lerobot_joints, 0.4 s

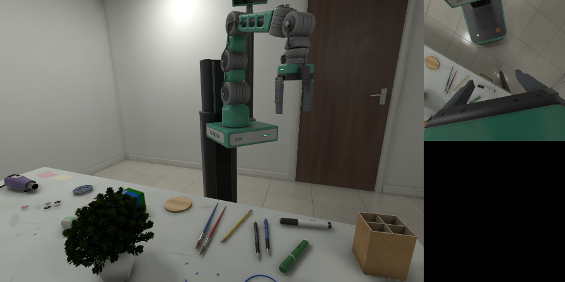R joints -2 -5 9 107 0 69 2, 455 12 313, 0 0 -100, 0 100 0, 110. Torso joints 525. Camera 1009 -512 392, -90 35 -25, 37 93 -4
{"j1.pos": -1.8, "j2.pos": -4.6, "j3.pos": 9.1, "j4.pos": 106.5, "j5.pos": 0.0, "j6.pos": 69.0, "j7.pos": 1.7, "grip.pos": 100, "t1.pos": 524.9}

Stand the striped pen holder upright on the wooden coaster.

{"j1.pos": 1.1, "j2.pos": -5.1, "j3.pos": 9.4, "j4.pos": 107.2, "j5.pos": -0.1, "j6.pos": 68.5, "j7.pos": -1.0, "grip.pos": 96, "t1.pos": 524.9}
